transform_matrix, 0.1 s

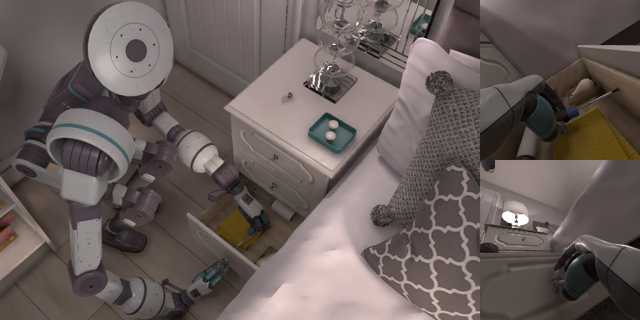R 491 -172 177, 46 89 0, 54 -28 79, 21, tips 22 38 152, 34 78 154, 7 80 154. L 590 22 192, 23 -12 -97, -88 40 -26, 25, tips 21 -34 153, 33 -78 154, 10 -80 154. Base. Camera 793 -895 2018, -15 55 -82, 97 23 -3
right matrix: -0.701 0.543 0.463 0.491 0.365 -0.284 0.887 -0.172 0.613 0.790 0.001 0.177; gripper: 0.021; thumb: 0.022 0.038 0.152; index: 0.034 0.078 0.154; middle: 0.007 0.080 0.154
left matrix: -0.420 -0.877 0.234 0.590 -0.908 0.404 -0.116 0.022 0.007 -0.261 -0.965 0.192; gripper: 0.025; thumb: 0.021 -0.034 0.153; index: 0.033 -0.078 0.154; middle: 0.010 -0.080 0.154
base: 0.000 0.000 0.000

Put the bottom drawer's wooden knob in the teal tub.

right matrix: -0.702 0.545 0.458 0.490 0.358 -0.286 0.889 -0.174 0.615 0.788 0.005 0.177; gripper: 0.006; thumb: 0.024 0.066 0.142; index: 0.031 0.064 0.150; middle: 0.008 0.064 0.148
left matrix: -0.425 -0.875 0.232 0.589 -0.905 0.408 -0.118 0.020 0.009 -0.260 -0.966 0.192; gripper: 0.010; thumb: 0.024 -0.073 0.138; index: 0.031 -0.060 0.148; middle: 0.008 -0.063 0.147
